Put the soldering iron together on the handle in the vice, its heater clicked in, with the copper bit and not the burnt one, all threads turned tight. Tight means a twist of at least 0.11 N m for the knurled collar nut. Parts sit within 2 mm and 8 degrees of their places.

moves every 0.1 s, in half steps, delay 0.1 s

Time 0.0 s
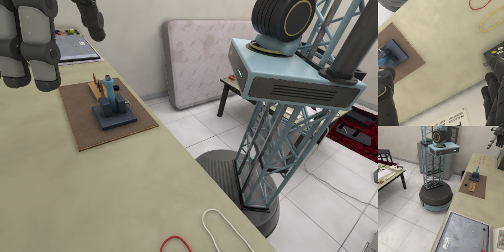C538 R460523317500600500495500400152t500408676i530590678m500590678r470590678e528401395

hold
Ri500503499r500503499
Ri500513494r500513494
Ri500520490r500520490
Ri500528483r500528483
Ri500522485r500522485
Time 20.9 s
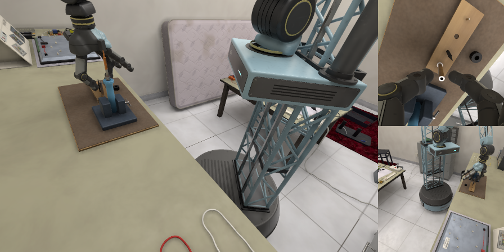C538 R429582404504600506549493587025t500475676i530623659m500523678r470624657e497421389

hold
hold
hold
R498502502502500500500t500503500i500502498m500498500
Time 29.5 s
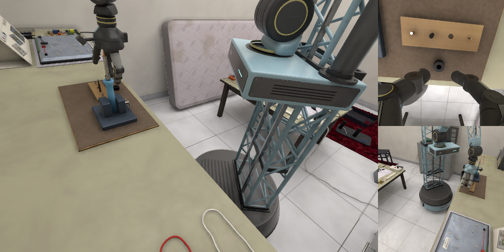C538 R434583425498600502439497579035t500469676i530624657m500528678r470625657e498416417

R500506500
R502516500
R502528498
R504536497
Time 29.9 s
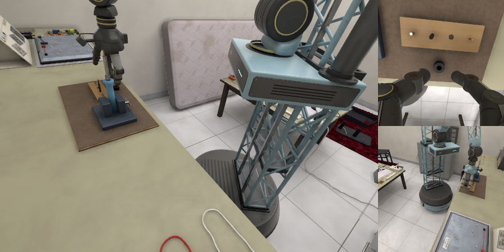C538 R434584425498600502439497579035t500469676i530624657m500528678r470625657e497417417

R502532498
R500522500
R502510500
hold
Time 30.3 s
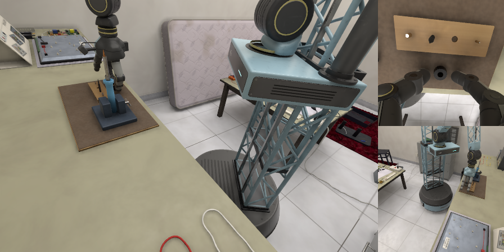C538 R434591424498600502439497579035t500469676i530624657m500528678r470625657e492421417

R500500500
hold
Rt500501500
R500500500t500504500m500496500
R500502500
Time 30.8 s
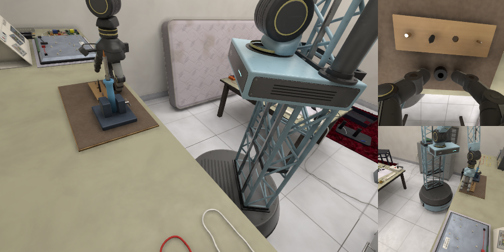C538 R435591424498600502439497579035t500470676i530624657m500528678r470625657e492421417

Rt500504500
Rt500504500m500496500
Rt500504500m500496500
Rt500504500m500496500
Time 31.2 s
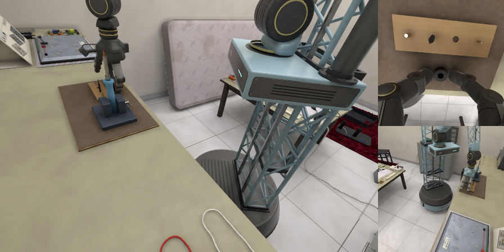C538 R434592424498600502439497579025t500474676i530624657m500523678r470625657e492421417

Rt500504500m500496500
Rt500501500m500500501
R500492500t500502499i500499501m500496499r500499501
R500480500500498500500t500504498i500496504m500492497r500494505
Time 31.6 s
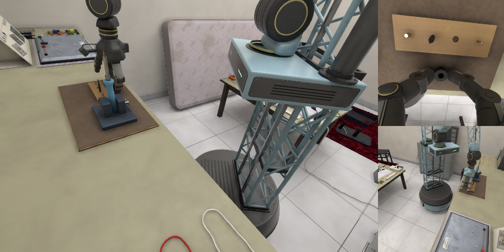C538 R434592424498600502439497579022t500477676i530624657m500522678r470625657e492421417

R502460502500474500500t500506497i500493506m500488495r500493506
R502446502500440500500t500506498i500492506r500493506
R500436502500418500500t500507498i500492506r500492506
R500432500500408500500i500492506m500490497r500492506
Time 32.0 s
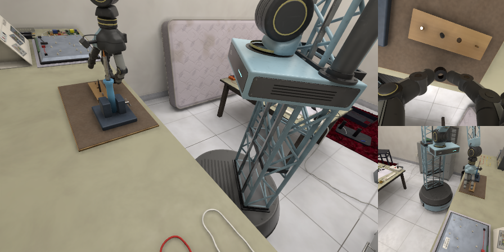C538 R435582424497600502419496558018t500478675i530617663m500519677r470618663e498416420

R500432500500406500500i500492505r500492506
R500434502500408500500i500492505r500492505
R500436502500412500500i500492505r500492505
R500438500500414498500i500492505
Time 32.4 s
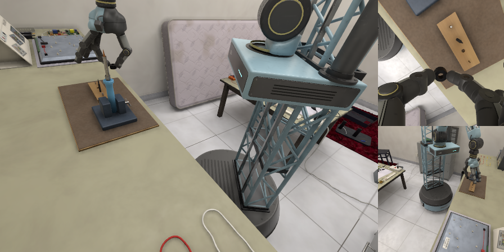C538 R435568424496600500400496492018t500478675i530608669m500519677r470608670e509409430

R500440500500416498500i500492505r500494503
R498440500500416500500i500491504
R500440500500416500500r500496502e537488534
R502440498500416498500i500495502r500495502
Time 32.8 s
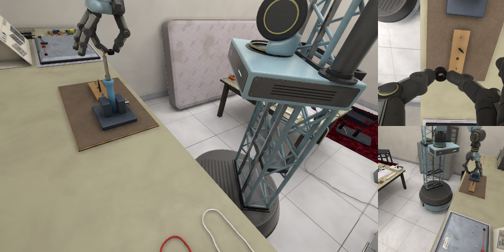C538 R435554424497600498425496434016t500479675i530597675m500518677r470601674e519405437

R501442494500416498500t500505499m500494498
R504446479500412500500t500495502i500507497m500507503r500504498
R508450464500410500500t500498503i500530481m500505504r500528482
R507468470500436498500t500500502m500502503
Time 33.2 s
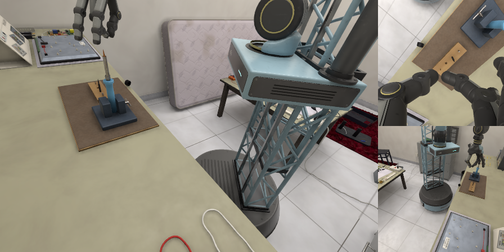C538 R435542421499600497481496402007t500482674i530599674m500513676r470600674e526403442

hold
R500500500t500505500m500496500
Rt500505500m500496500
R502500500500500500500m500496500
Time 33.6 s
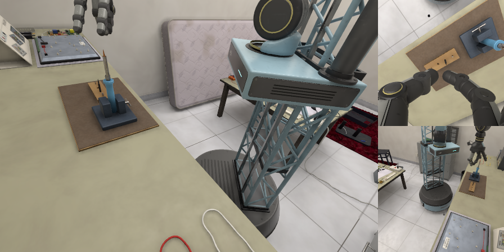C538 R436539418500600496501496400005t500484676i530624658m500512678r470624657e528402443

Rt500505500m500495500
Rt500505500
Rt500502499m500497499
Rt500505498i500497503m500492497r500496503
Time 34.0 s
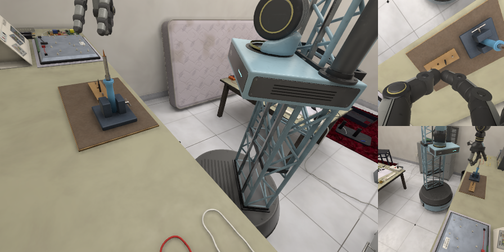C538 R436539418500600496501496400000t500488676i530624657m500509679r470624657e528402443

Rt500503499i500494505m500494498r500493506
Ri500494505r500493506
Rt500503499i500495504m500495498r500493506
Ri500495504r500493505
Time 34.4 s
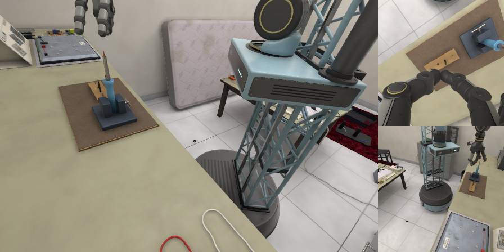C538 R436539418500600496501496400000t500488676i530619662m500508678r470618662e528402443

Ri500495504r500495503
Ri500496503r500497502
Rm500496498r500498501
hold
